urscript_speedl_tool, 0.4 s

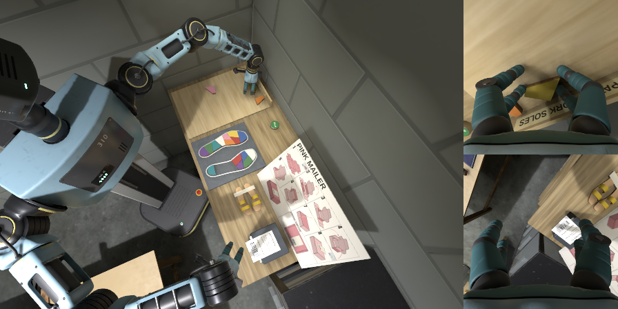R -54 737 -86, 0 100 0, 45 0 89, 112, tips 19 -66 131, 19 66 131, -19 66 131, -19 -66 131. L 43 946 750, -11 99 1, 13 0 99, 48, tips 19 32 131, 19 -32 131, -19 -33 131, -19 33 131. Base. Camera 975, -5 93 36, 100 5 0

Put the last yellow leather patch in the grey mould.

speedl(in_tool([0.000, 0.000, 0.000, 0.00, 0.00, 0.00]), a=5) # right
rq_move(0) # right
set_thumb([0.000, 0.000, 0.000]) # right
set_index([0.000, 0.000, 0.000]) # right
set_middle([0.000, 0.000, 0.000]) # right
set_ring([0.000, 0.000, 0.000]) # right
speedl(in_tool([0.000, 0.001, -0.002, 0.00, 0.00, 0.00]), a=5) # left
rq_move(164) # left
set_thumb([0.000, -0.003, 0.000]) # left
set_index([0.000, 0.009, -0.003]) # left
set_middle([0.000, 0.007, -0.002]) # left
set_ring([0.000, -0.010, -0.002]) # left
set_base([0.000, 0.000, 0.000])
